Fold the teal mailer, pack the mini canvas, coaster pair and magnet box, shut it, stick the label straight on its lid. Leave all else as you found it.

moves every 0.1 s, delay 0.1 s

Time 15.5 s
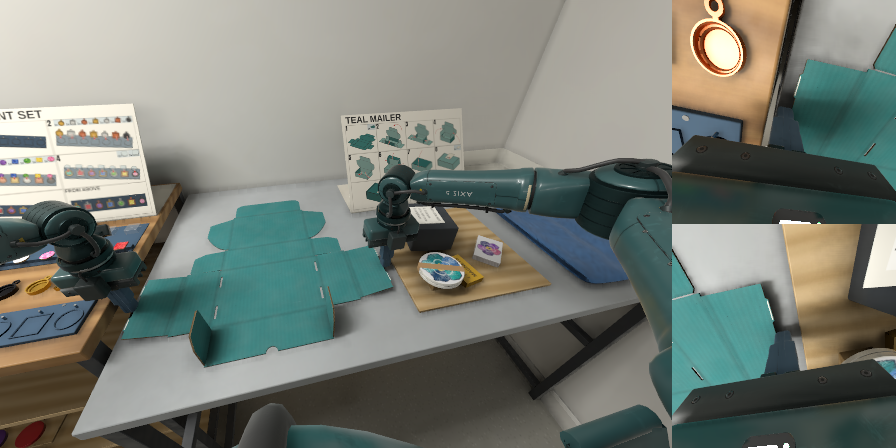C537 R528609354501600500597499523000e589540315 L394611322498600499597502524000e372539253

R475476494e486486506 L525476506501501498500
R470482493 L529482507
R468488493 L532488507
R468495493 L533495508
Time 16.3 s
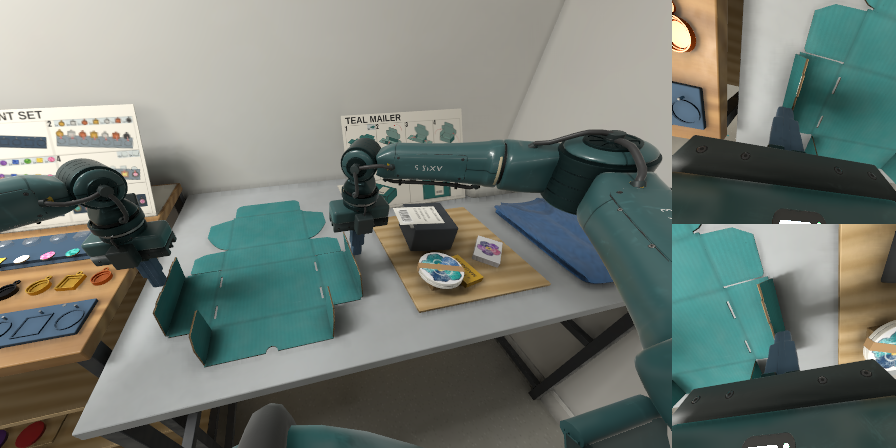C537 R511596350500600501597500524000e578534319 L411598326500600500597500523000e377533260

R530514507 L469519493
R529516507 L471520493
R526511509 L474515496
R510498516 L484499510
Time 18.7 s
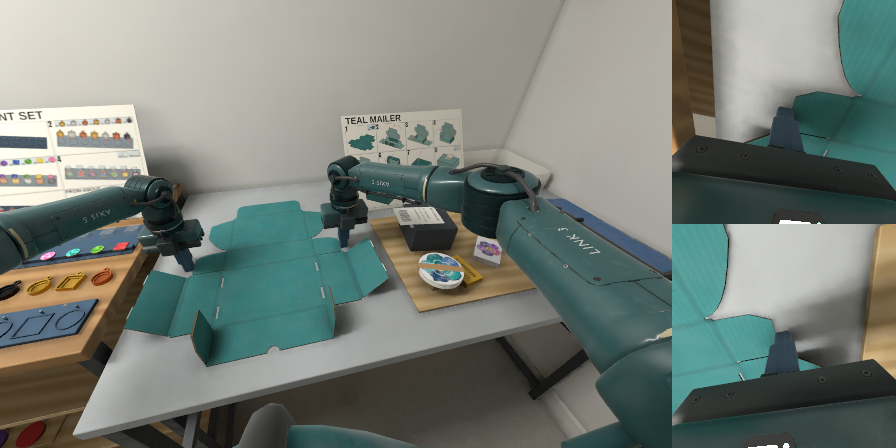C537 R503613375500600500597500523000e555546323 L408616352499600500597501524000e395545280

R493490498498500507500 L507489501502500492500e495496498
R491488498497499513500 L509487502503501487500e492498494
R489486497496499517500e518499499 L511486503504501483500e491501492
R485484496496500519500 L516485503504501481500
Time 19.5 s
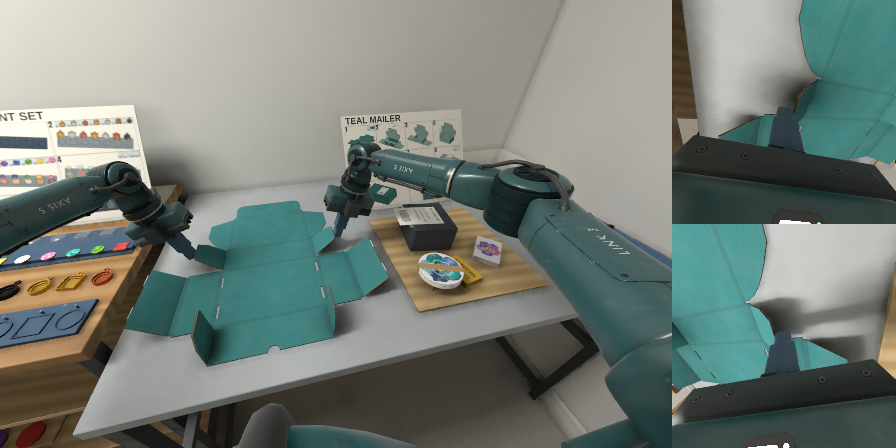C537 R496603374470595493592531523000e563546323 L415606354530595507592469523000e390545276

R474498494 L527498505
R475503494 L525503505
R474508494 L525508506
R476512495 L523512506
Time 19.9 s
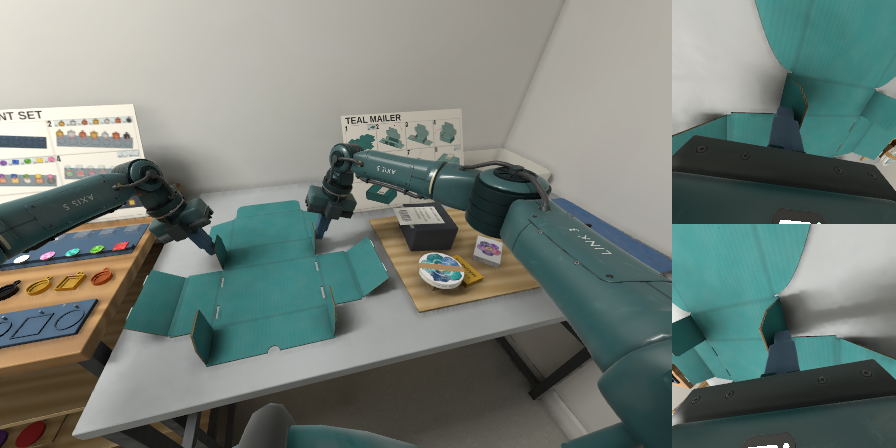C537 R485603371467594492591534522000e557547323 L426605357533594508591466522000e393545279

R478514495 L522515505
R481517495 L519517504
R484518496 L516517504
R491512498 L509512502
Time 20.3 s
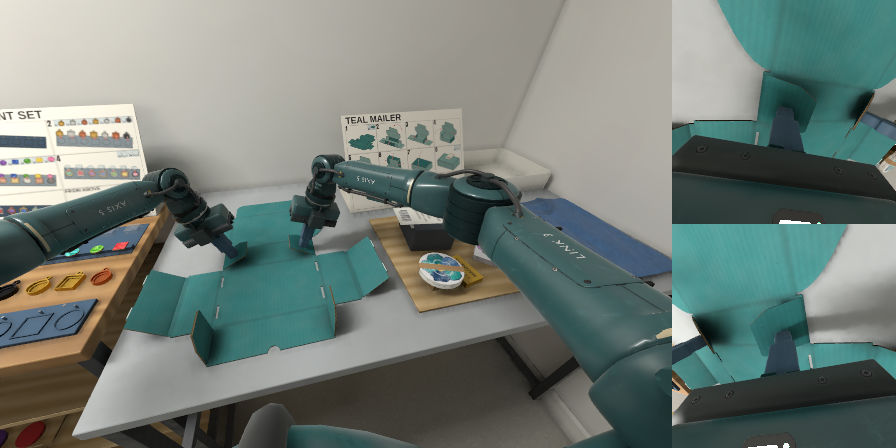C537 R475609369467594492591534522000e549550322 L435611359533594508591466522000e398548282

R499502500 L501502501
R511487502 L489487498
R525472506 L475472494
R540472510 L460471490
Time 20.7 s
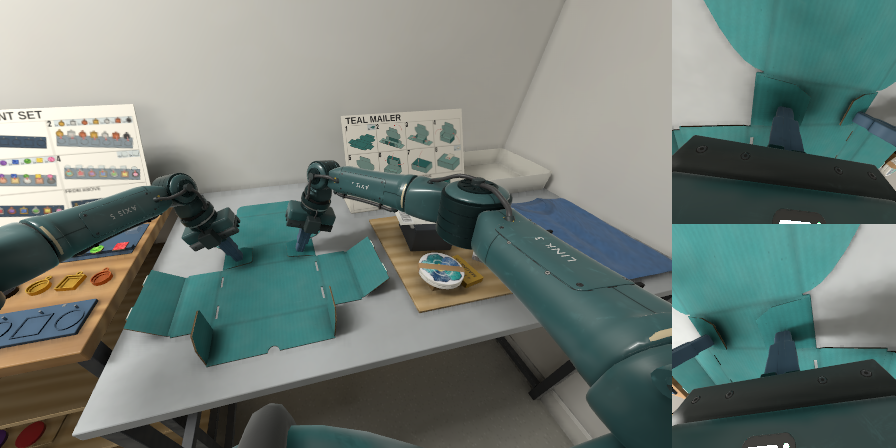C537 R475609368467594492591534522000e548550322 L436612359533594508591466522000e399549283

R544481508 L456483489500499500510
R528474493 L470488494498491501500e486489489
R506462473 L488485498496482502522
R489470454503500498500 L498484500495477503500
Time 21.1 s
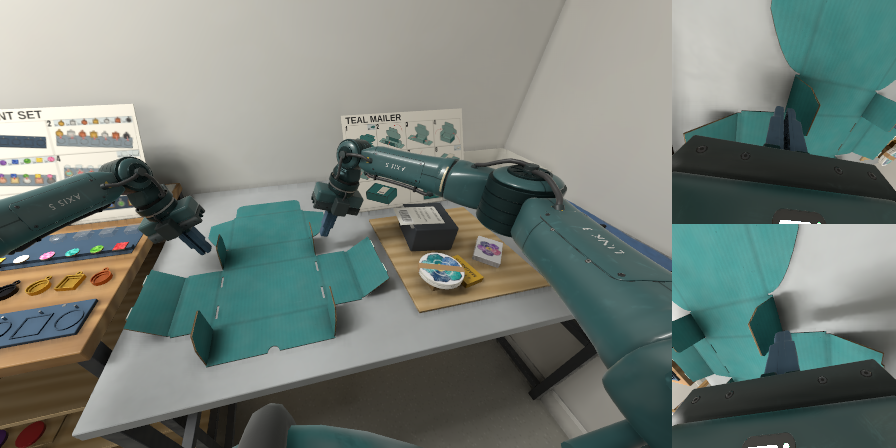C537 R490598370467594493591534522000e563545322 L420603355532594509590467527008e390544276

R481490445506501496500 L498489500494475503518
R479502440507501495500e506485498 L498490501494473503500
R480506439508501495500 L500490500494473503516e502488501
R483509439508501495500 L501489500494474503500e504486502
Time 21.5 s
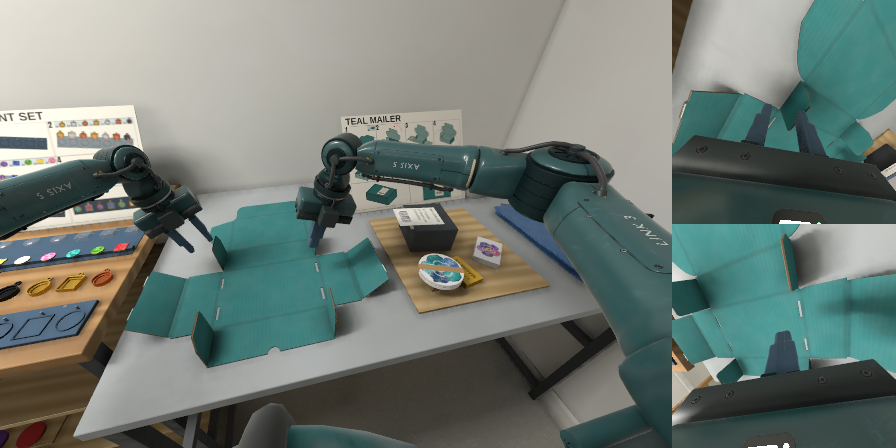C537 R484591348471596501593528524000e570537321 L419598355524596512575474561035e390539276

R484510439508501495500 L502490501494474503515
R483511439508501495500 L504494502494474503500
R480510439508501495500 L506496504495473504516
R472509445508501494500 L508500504495474504500
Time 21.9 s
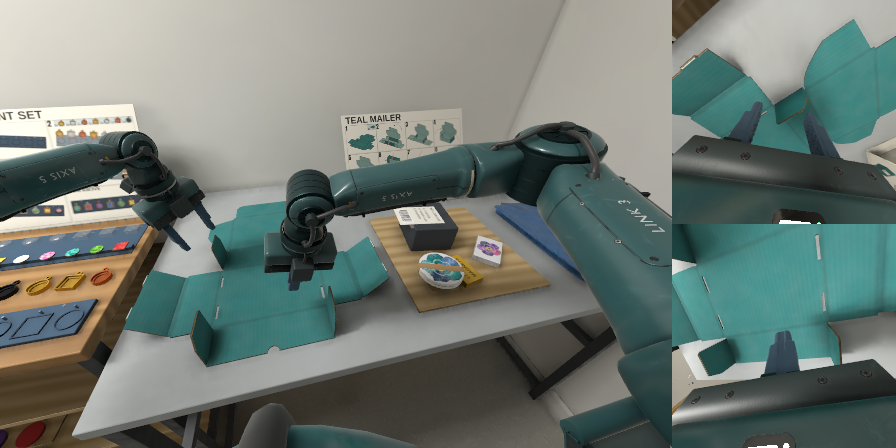C537 R477596321479597514595517525000e562532322 L420593356514598510547484587059e392534278

R463509450508501494500 L509503504494473503516
R456509456509502495500 L508505504494473503500
R451510462508502495500 L508505504494474503516
R447514468506501496500 L509505504495474503500
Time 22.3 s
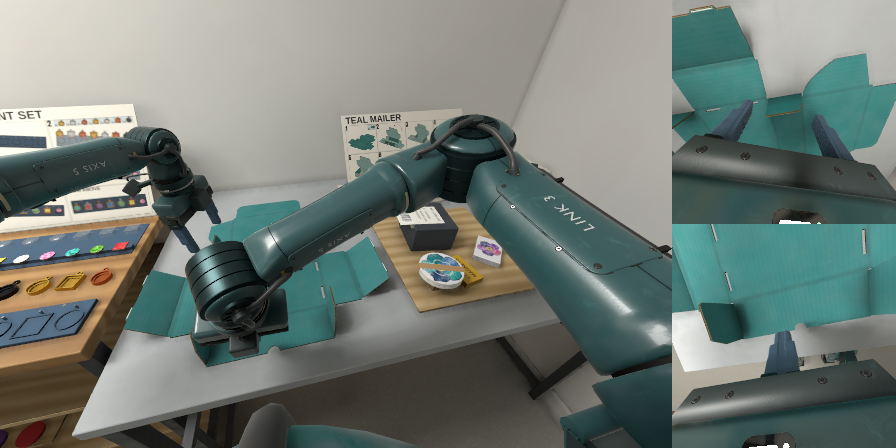C537 R463600300488595528597505524000e533530319 L424594358505600506509494599084e399532283

R448518475 L508505503495475503500
R468513486501500500500 L505503502497485502500
R488505496 L502501501499495501500
hold
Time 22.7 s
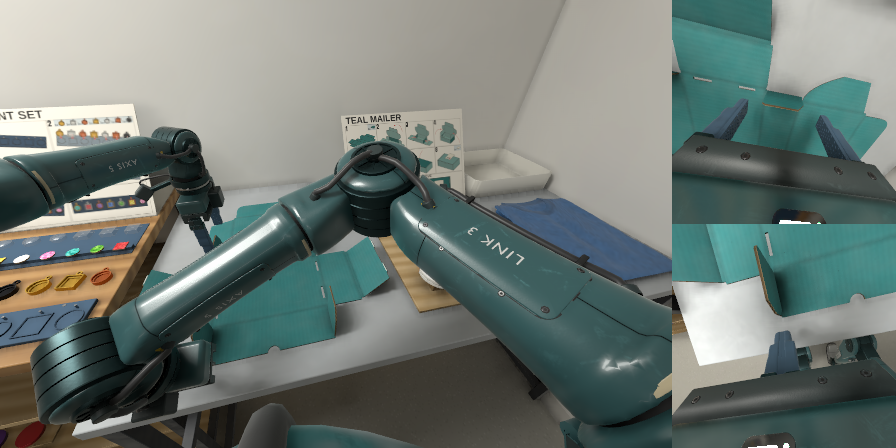C537 R444606289493594533597499523000e509534309 L427596359500600500477500597096e406533287

hold
hold
hold
R500500503 L500517499
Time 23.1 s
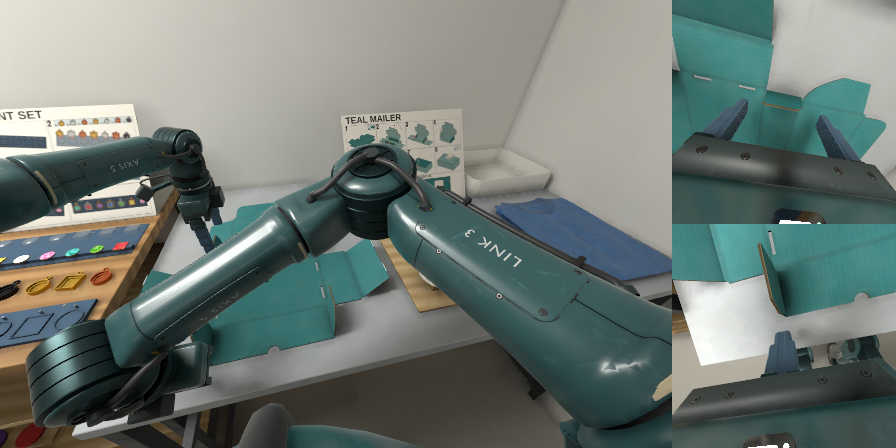C537 R443606289492594533597500523000e509534309 L427596359500600500477500597096e406533287

R500500506 L500534497
R500500507 L500542497
R500499507501499500500 L500539497500499500500
R500499507 L501531498
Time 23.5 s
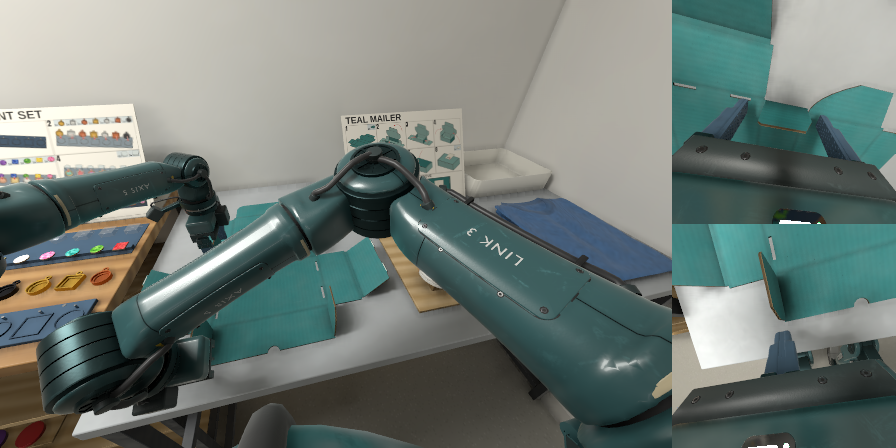C537 R443606292492594533597500524000e510534309 L427610358500600500477500597096e405538287

R499499508501500500500 L500522500
R497494512504501501500 L500511501
R496488517508500502500
R495486521511500503500
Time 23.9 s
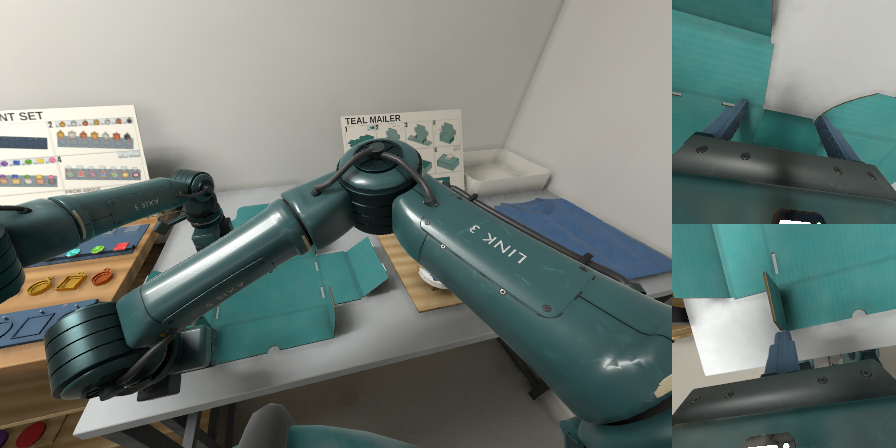C537 R442604296491592538597500524000e510533310 L427615358500600499476501597096e406543288

R495486524513500503500 L500509500
R494489528514500503500
R494493530514501503500
R494497531514501503500
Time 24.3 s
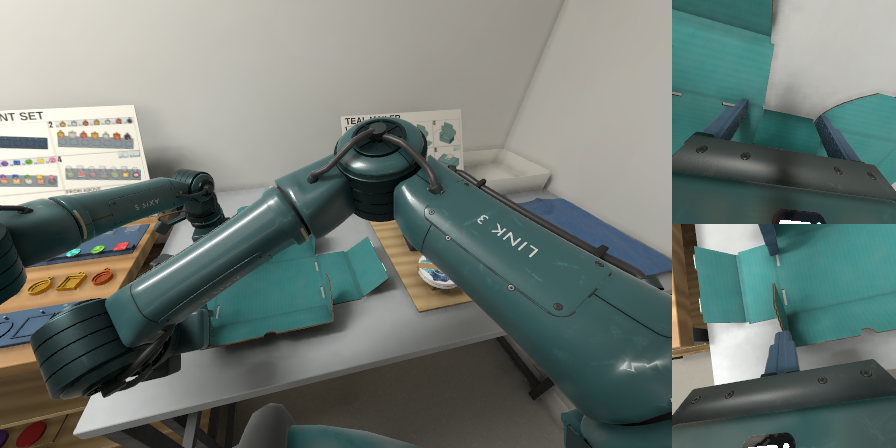C537 R440597305486583554597500525000e510528309 L427615358500600499476501597096e407543289

R494499531515500503500
R494502530516500503500e495506498
R494507529514501503500e497515501 L500507501501500500497
R497511519508500502500e498516502 L499498501
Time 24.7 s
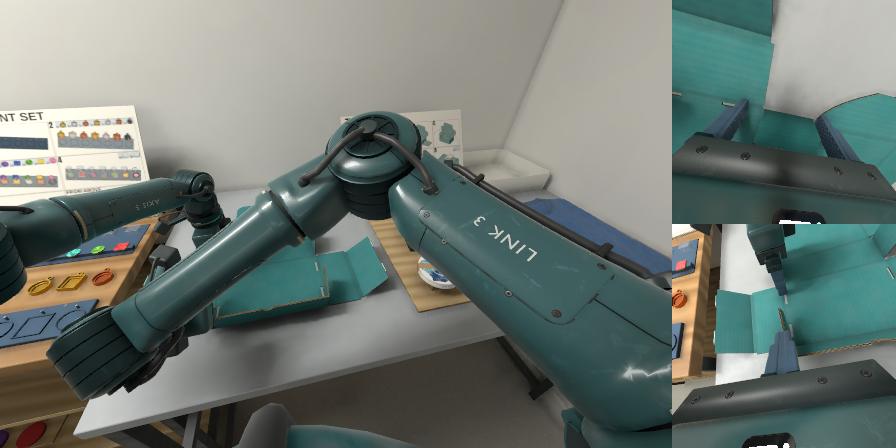C537 R437594316482568571597500524000e508526307 L427616358500600499476501597095e406543289

R499512509e498511501 L498487501501500500495
R500512502499500499500 L497476502
R501512499 L498474501
L498484501
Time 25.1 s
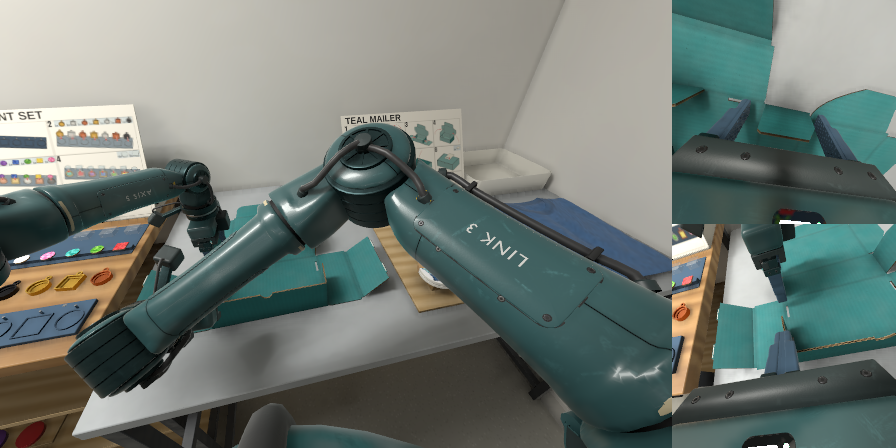C537 R436595320481562576597500524000e508529307 L426609358500600500476500597090e405540287

L498495500
L499500500
hold
hold
hold
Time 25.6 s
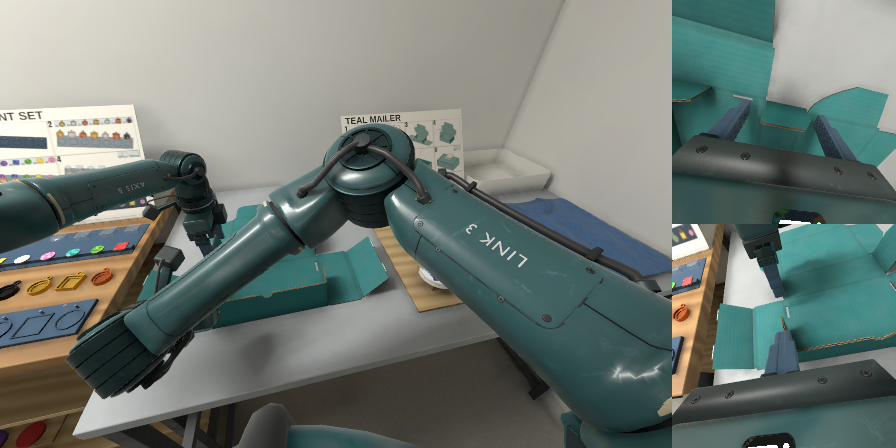C537 R436595320481562576597500524000e508529307 L426606358500600500476500597090e404538287

L499502501
hold
hold
L500501501
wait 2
L500501497
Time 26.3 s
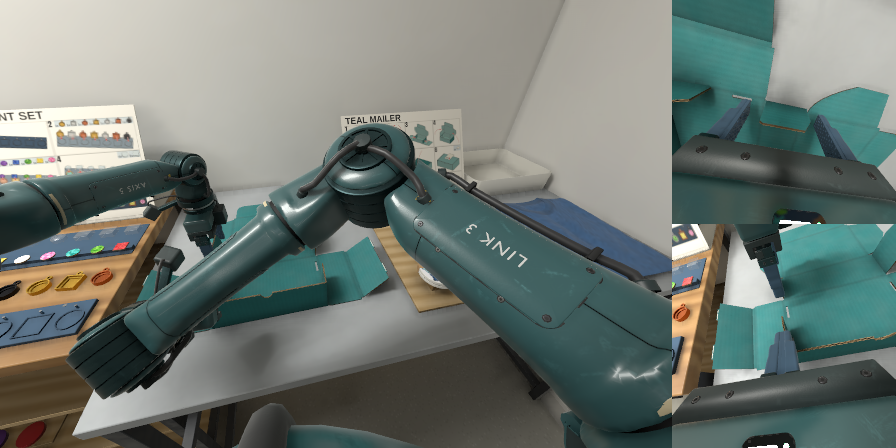C537 R436595320481562576597500524000e508529307 L426606358500600500476500597090e405538287

L501500493e493493495
L502494489
L504487487
L504485484499501499497
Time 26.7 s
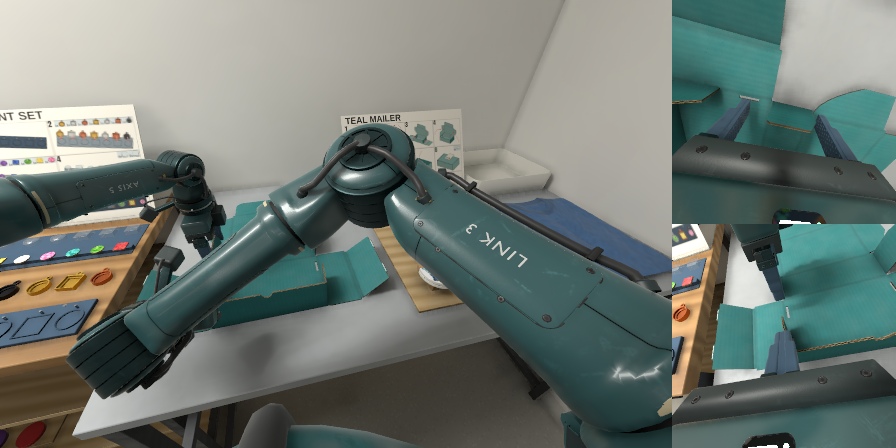C537 R436595320481562576597501524000e508529307 L426604355500600501476499597091e402536285

L504487482
L505490479498500500497
L506493476498500500494
L506497475
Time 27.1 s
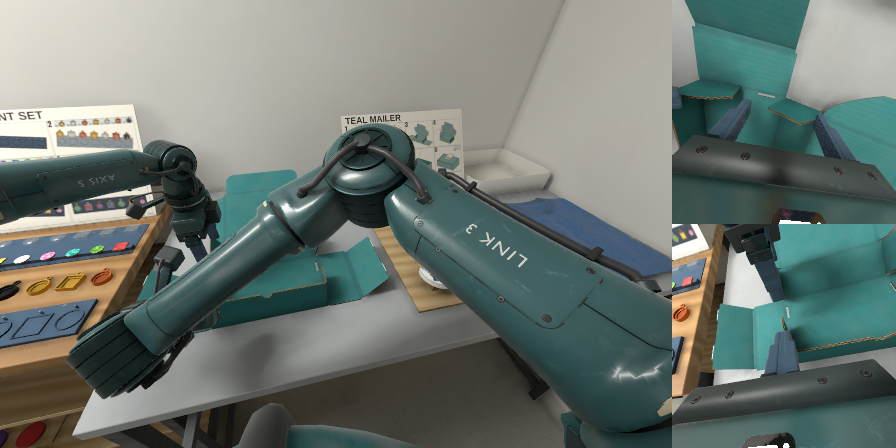C537 R436595320481562576597501524000e508529307 L428597348499600502476497597084e396531281

L505502475497500499491
L505506475
L505509477497500500491
L503511483
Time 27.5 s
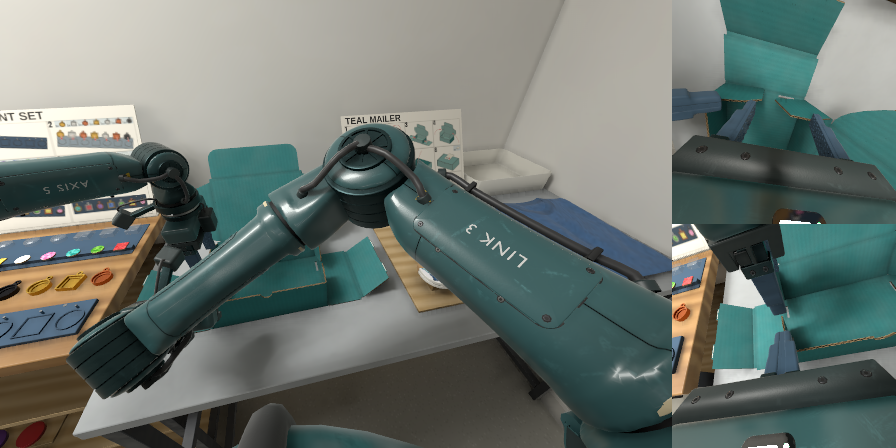C537 R436595320481562576597500524000e508529307 L431596338500600503476497597072e390528276

L502512489497500499493
L500513493
R503509497 L500513496
R514495492
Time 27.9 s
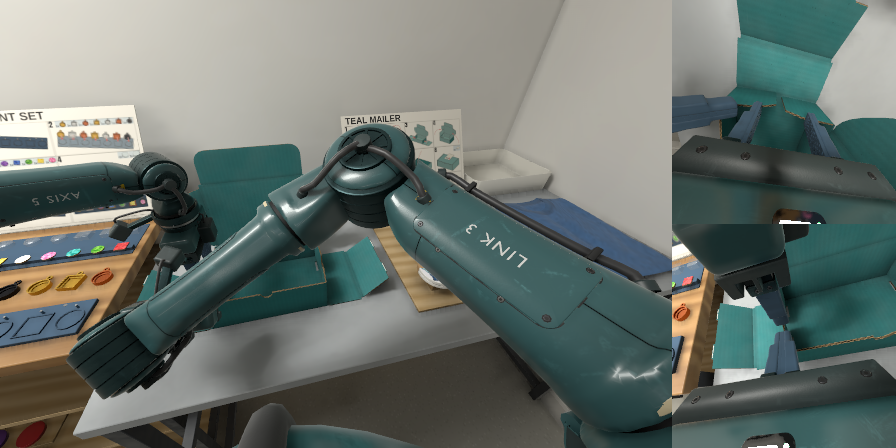C537 R436595320481562576597500524000e507529308 L432598334500600502476498597060e388528274

R527482489496500499500 L499511500
R542479500495500500500
R552488510491500499500
R555495516487499499500
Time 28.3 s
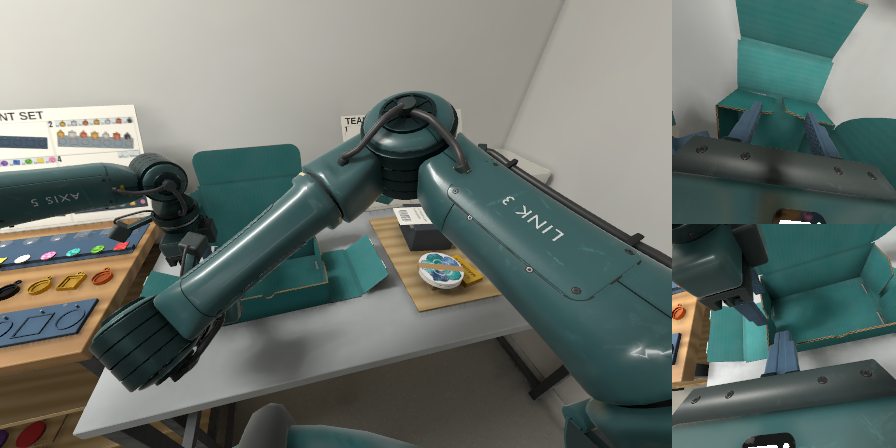C537 R450588318481566573597501525000e517523312 L432598334500600502476498597059e388528274

R556498517484499499500
R556498519483499499500
R555499520482499498500
R554501522482499498500
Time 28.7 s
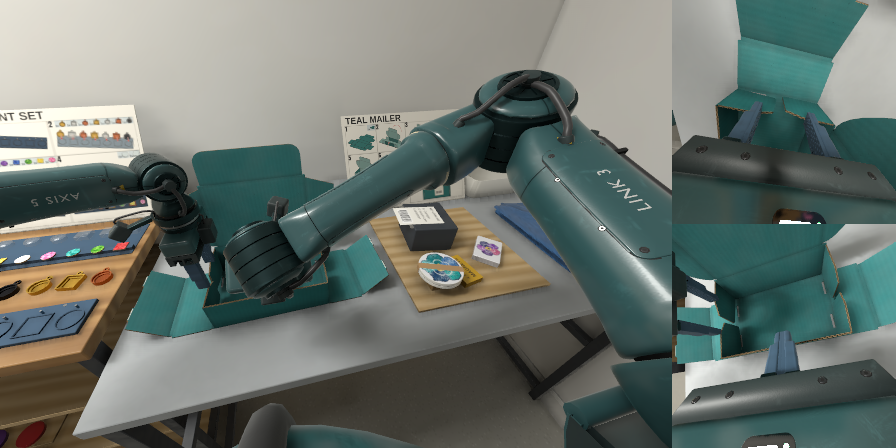C537 R474586325481581555597506526000e546519320 L432598334500600502476498597059e388529274

R552504525483499499500
R551506528483499499500
R549507529483499498500
R550507530483499498500
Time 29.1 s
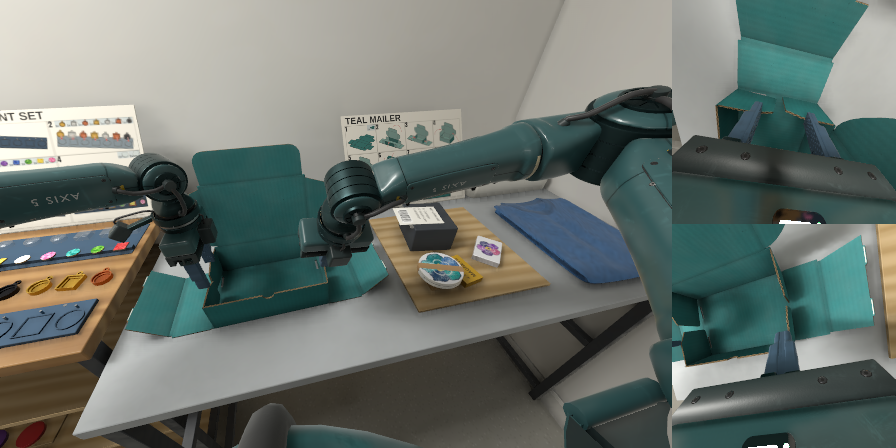C537 R496588335481593533596511525000e577522318 L432598334500600502476498597059e388529274

R550507530484498499500
R549507529484498499500
R548509529484499498500
R545517528487499498500
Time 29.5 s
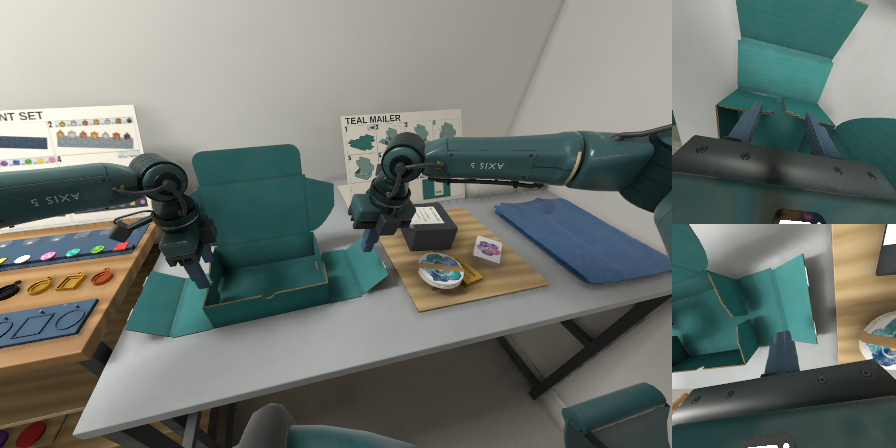C537 R517590348482598508596516524000e593529311 L432598334500600502476498597059e388529274

R539527525490499499500
R523542517495499499500e498514503
R508550509
R500535504
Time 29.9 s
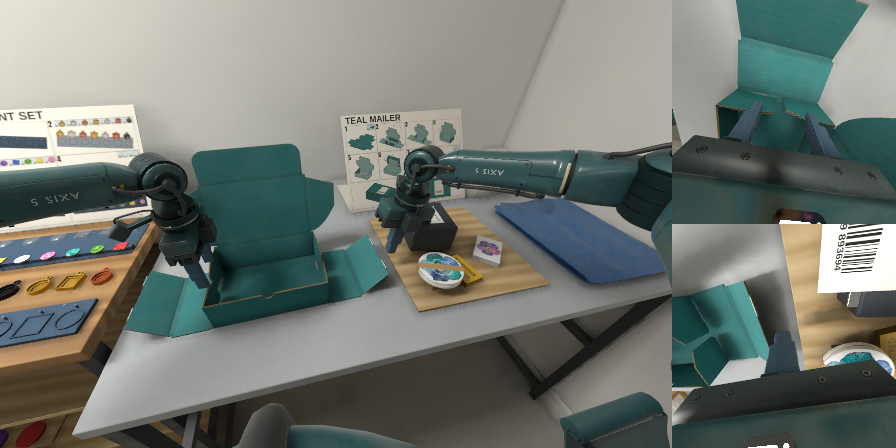C537 R530603356482598496595518524000e596534311 L432598334500600502476499597059e388528274

hold
hold
hold
hold
hold
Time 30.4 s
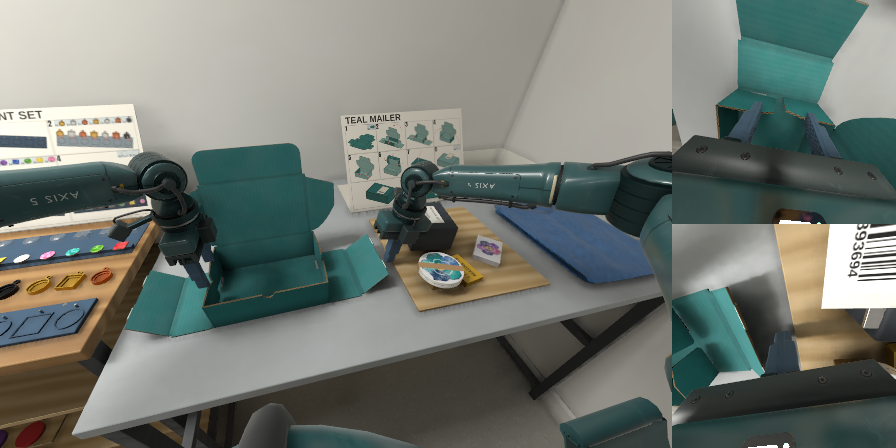C537 R530609357483598496596518524000e595537312 L432598334500600502476499597059e388528274

R499502502
hold
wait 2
R492504501498499504500
R486507500497499509500
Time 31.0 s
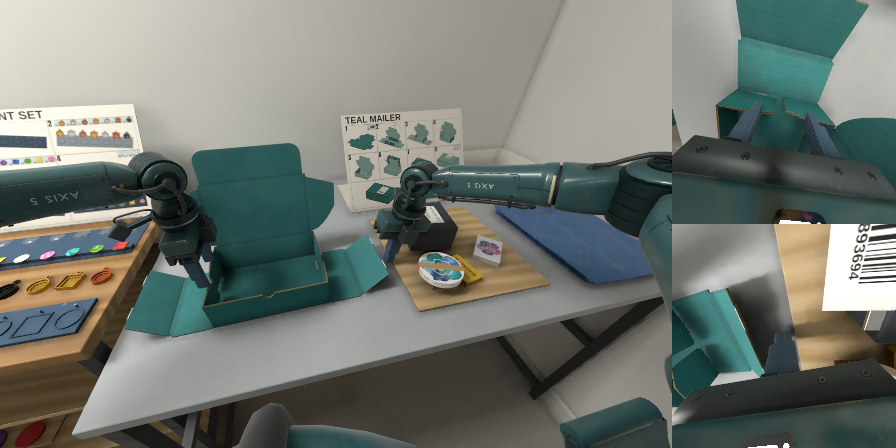C537 R530609357483598496596518524000e594538312 L432598334500600502476499597059e388528274

R483508499497499511500
R483505499497499512510
R479494498497499511508
R475482496497499511528
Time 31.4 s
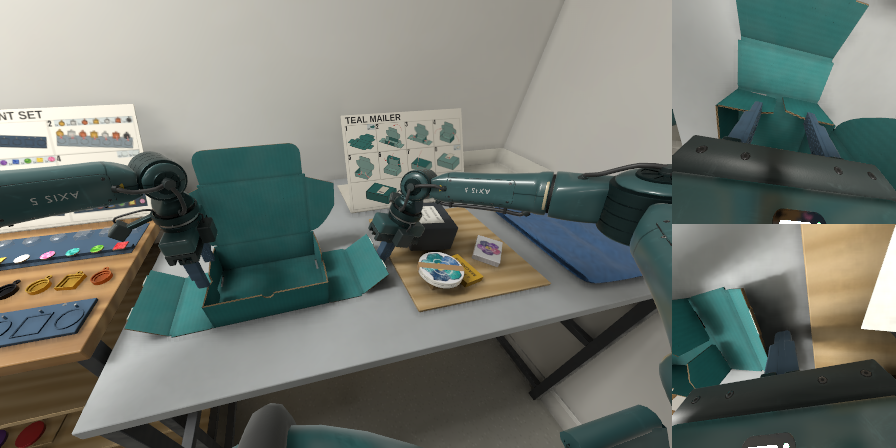C537 R523611356468594492591533524000e594542312 L432598334500600502476499597059e388528274

R472476494497500510500
R472476493497500510535
R471478493498500509500
R469482493498500507540
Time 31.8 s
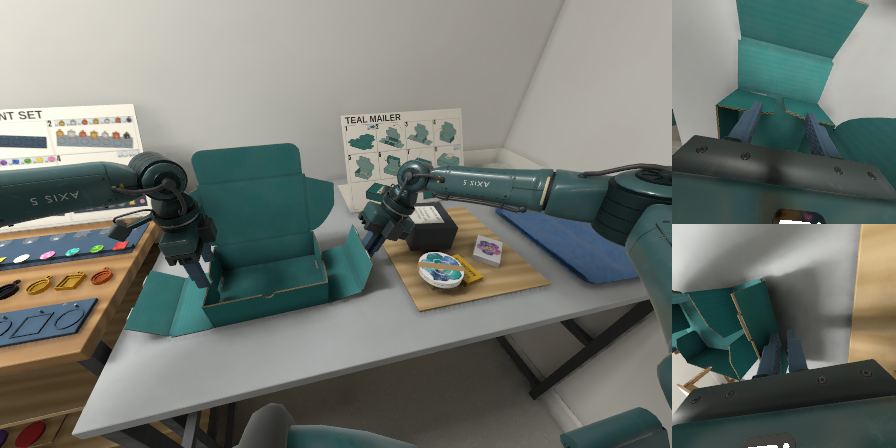C537 R513602354454588488585547523016e593542312 L432598334500600502476499597059e388528274

R467489493498500506534e488497508
R465496492498500506533
R465502492499500504500
R465506492499500502520
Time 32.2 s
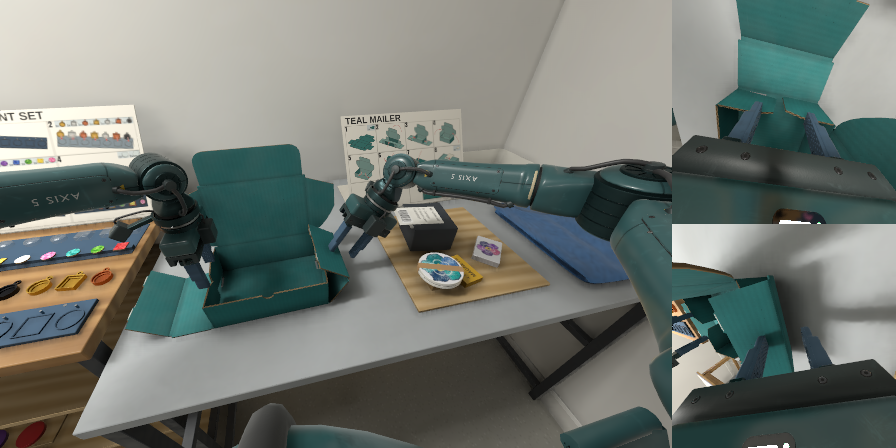C537 R499596350446583486580556522052e589542315 L432598334500600502476499597059e388529274

R466509492
R468509493501500499500
R479507496507502495500
R491504500513505490496e490476503
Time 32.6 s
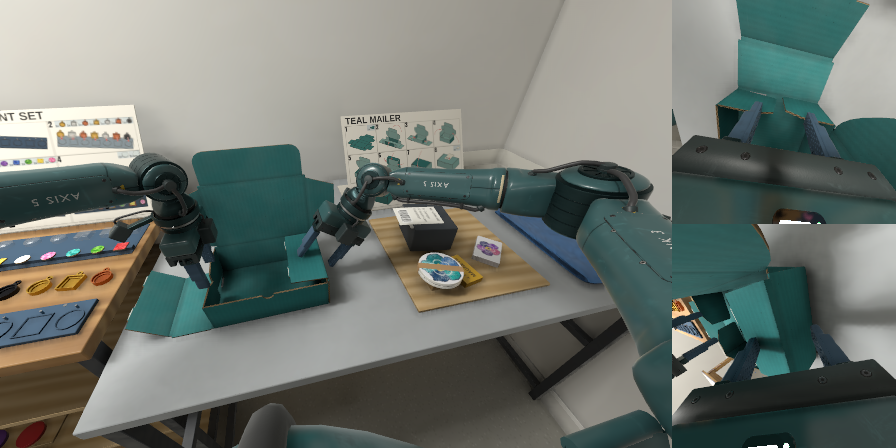C537 R485598346445582486579557521072e580543319 L432598334500600501476499597059e388529274

R498502502515506488500
R498503502517506486491
R498507502523506482500
R498509502527505478493
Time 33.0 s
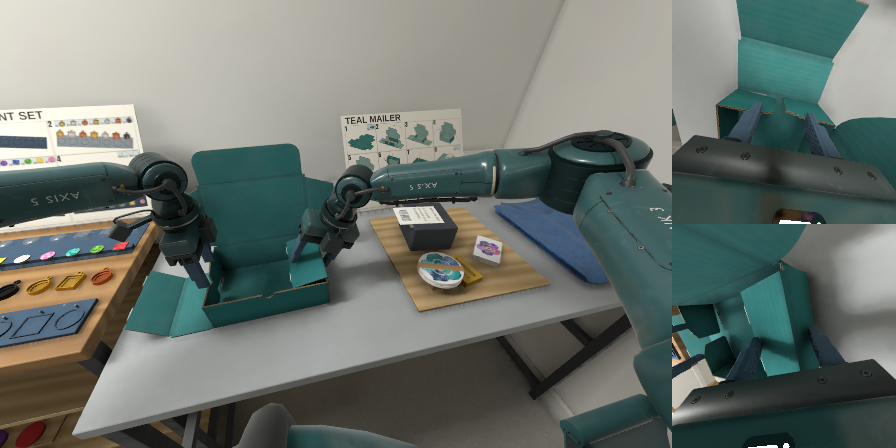C537 R483600346460591509589537525062e574532320 L432598334500600501476499597059e388528274

R500512503525503478500
R502515504519501481490
R506515504511501486490
R507513504505500490490
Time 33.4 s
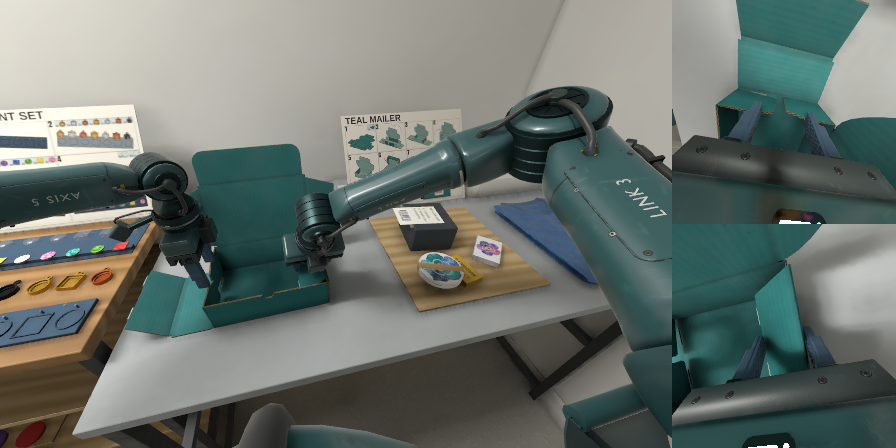C537 R485604347490589544596498526048e557523321 L432598334500600502476499597059e388528274

R511510504501500494490
R510506503499499498490
R510504503499500499490
R507503503500501499490
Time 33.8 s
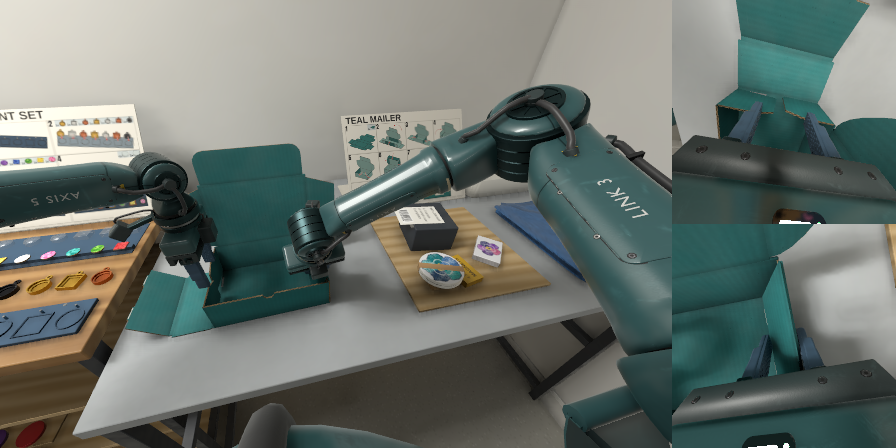C537 R488606348497587549596489526032e555523321 L432598334501600502476499597059e388528274

R505502503500501499490
R503502502500500498490
R503502502500500498490
R502502501500501498490
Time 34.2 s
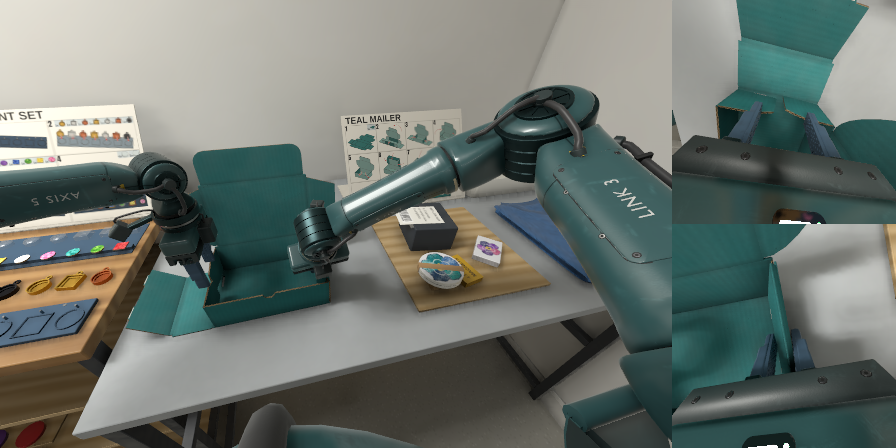C537 R489606349496587548596490527021e557523321 L432598334500600501476499597059e388528274

R501503501500501498490
hold
R499506501498500503500 L499511500
R498510501497501509500
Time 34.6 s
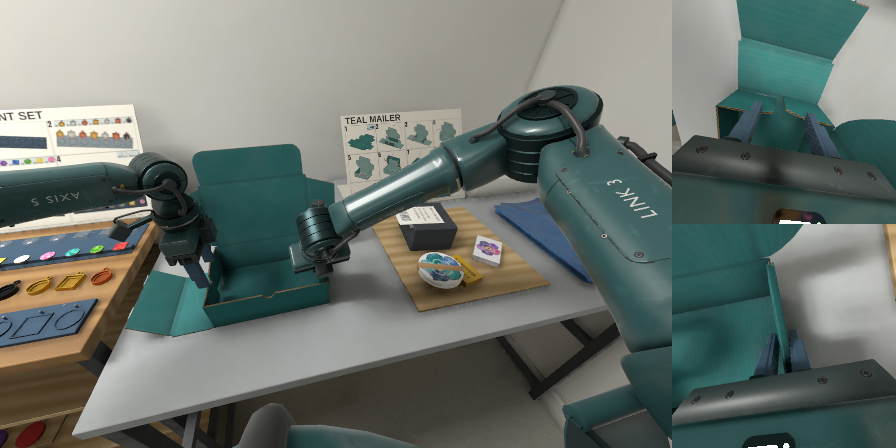C537 R489606349495588548596491526015e557523321 L432598334500600501476499597059e388528274

R500514501498501506500
R502518501499500501500
R503519501499500499497
R504520502498500499497
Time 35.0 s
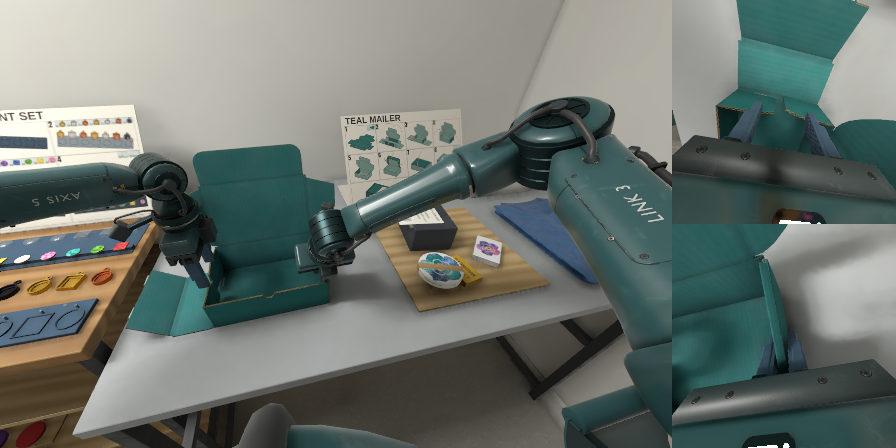C537 R489609349486587547597501526011e563526322 L432598334501600502476499597059e388529274

R506521502
R507523502
R507522503
hold
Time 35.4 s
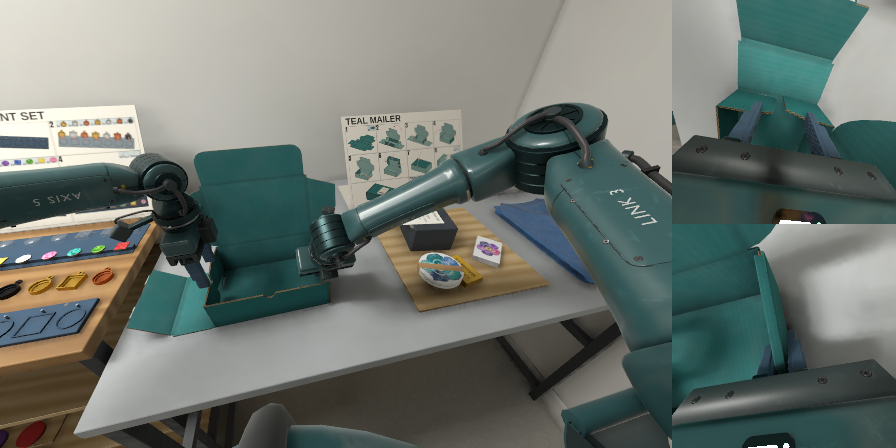C537 R490611349487588546597500526010e562527322 L432598335501600502476498597059e388529274

hold
R505516503 L503510501
R503513503 L506507502
R502511503 L507497502
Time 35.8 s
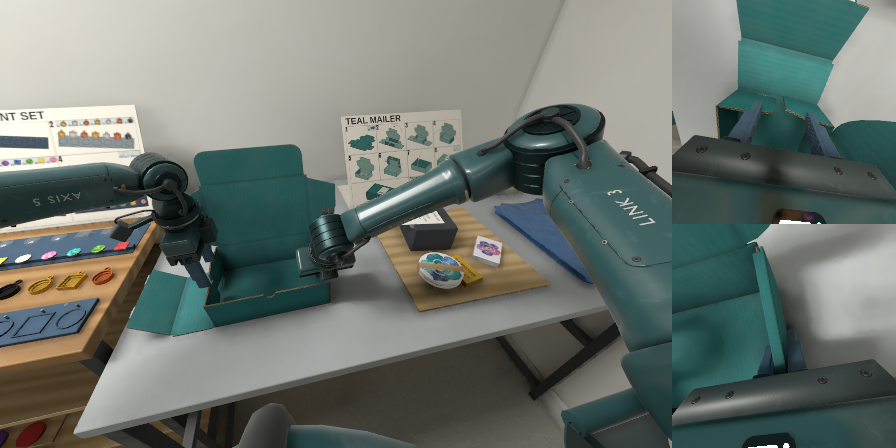C537 R490611349488588545597500526010e562527322 L432598334501600502476499597059e389529275

R500508503 L503488501499503500491
L491487499501513499500e493493492
L478494494502524499483e484496483
R501508503501500500500 L472499492503530499500
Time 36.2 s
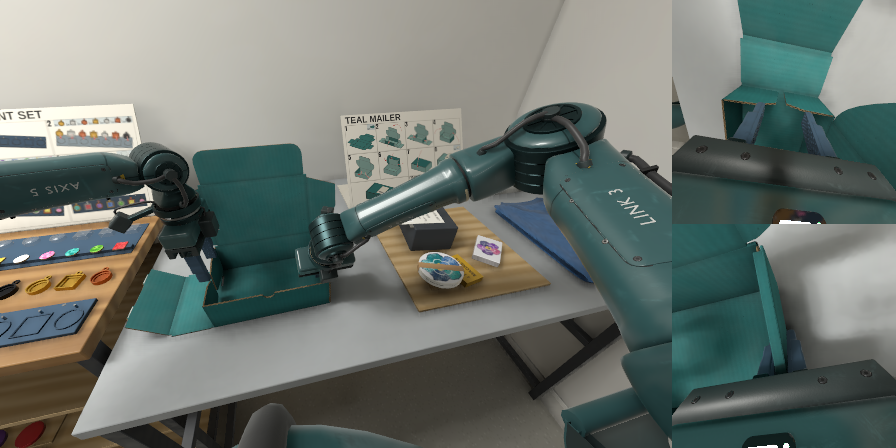C537 R490611348488589545597500526010e562527322 L432594334501600501484499599050e388527273

L472500492503532498488
L473500493503531498500
L472500493504531498489
L473500493504531498500
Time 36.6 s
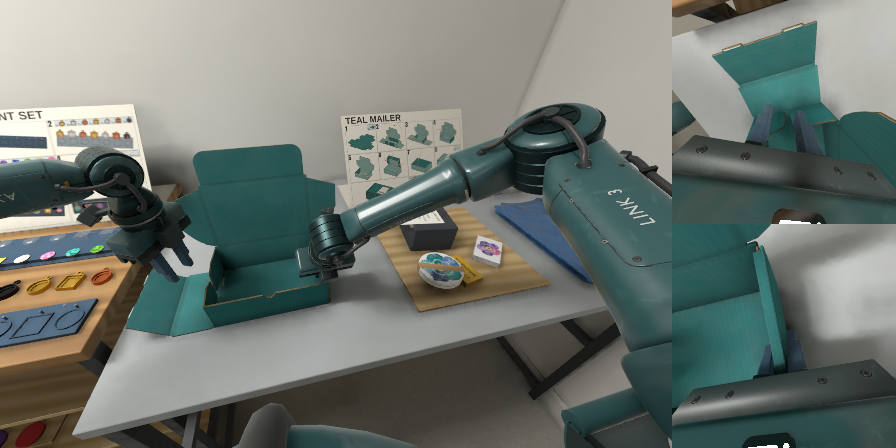C537 R490611348488589545597500526010e562527322 L421593330505600505529494595030e380529263

L472501492503532499489
L472501492503531499500
L472500492503531499488
L472501492503531499500e492502484
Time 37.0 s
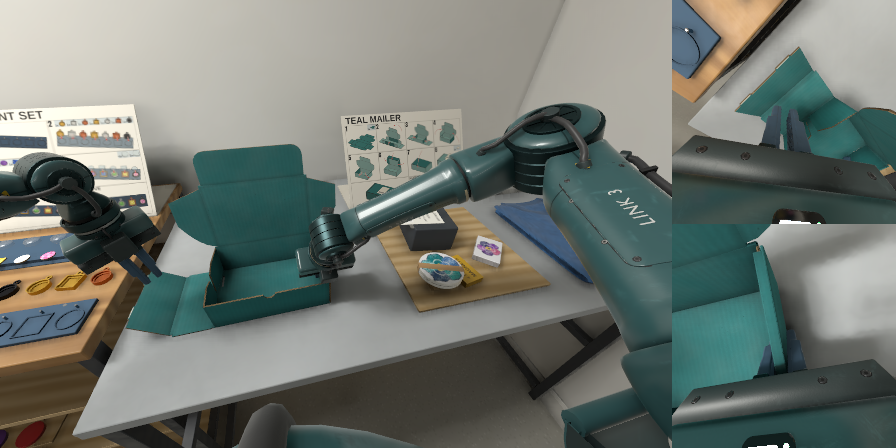C537 R490611348488589545597500526010e562527322 L409593326510599507569488572010e373532254

L473504493503530498500
L475514494503527498500
R500508503 L479526495502521499500
L489539499501512500500
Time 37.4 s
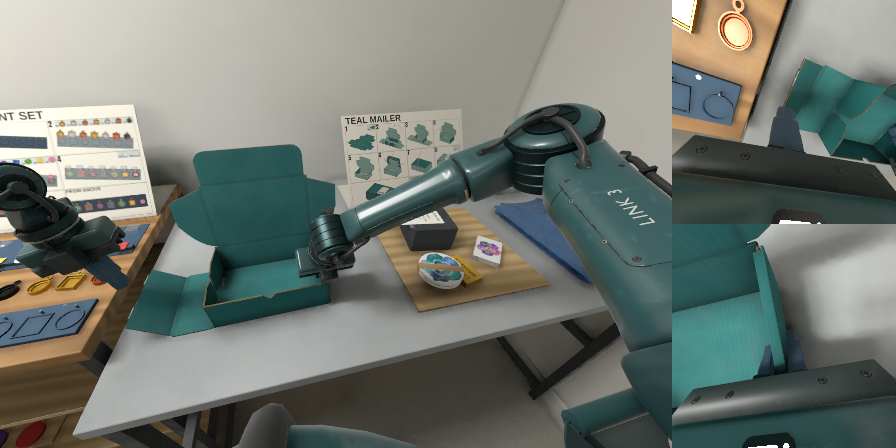C537 R490611349488589545597500526010e562527322 L397595322516599505592483535000e370535247

L499545503
L503532503
hold
L500501501
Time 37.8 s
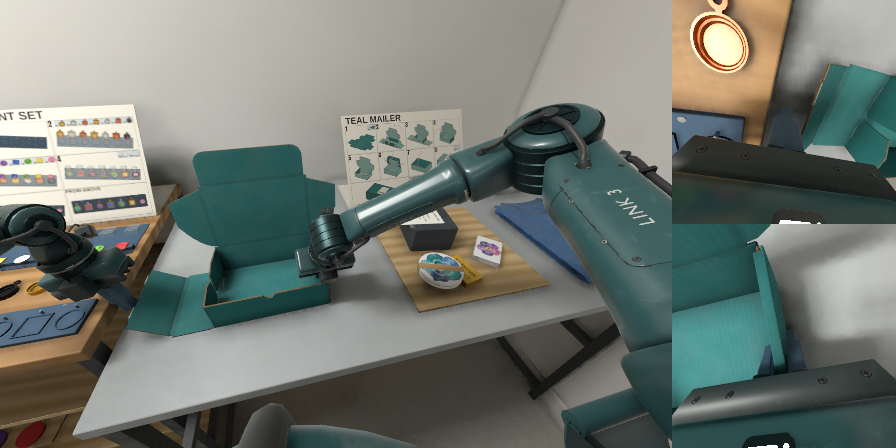C537 R490611348488589545597500526010e562527322 L395611322517598504595482525000e370540248

hold
L500502501
L505504503501500495500
L509507504502500491500
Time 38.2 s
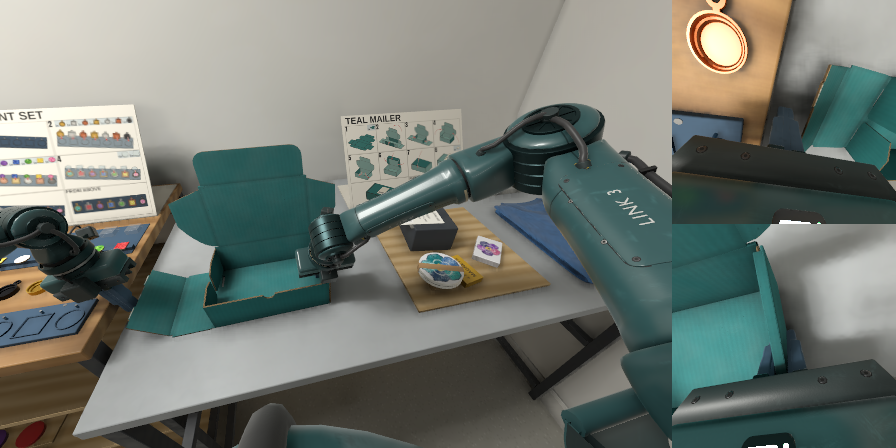C537 R490611349488589545597500526010e562527322 L395611322518598505595482525000e370540248

L510509504503500489500
L512507505503500489510
L518495506503500489508
L524482507503500489528
